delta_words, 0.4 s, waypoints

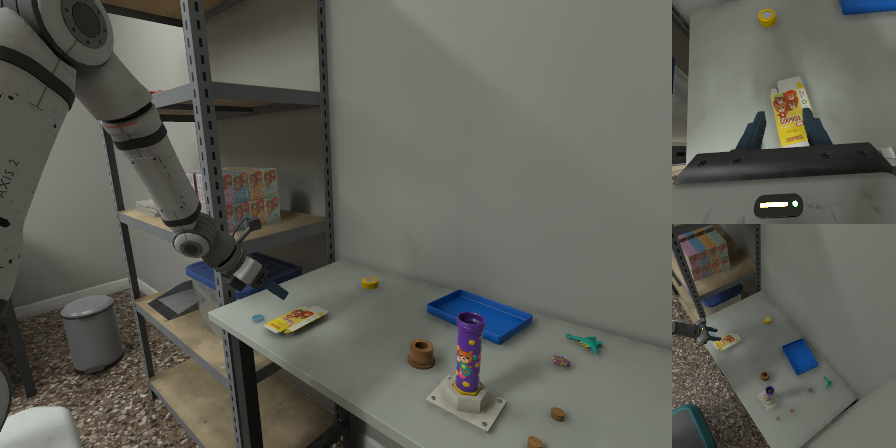R -149 326 742, 56 71 42, 60 -1 -80, 49. Camera 419, -1 23 97, 100 4 0

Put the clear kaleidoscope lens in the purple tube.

R left 53 down 45 away 37 tipnear 2 ccw 11 tipleft 3
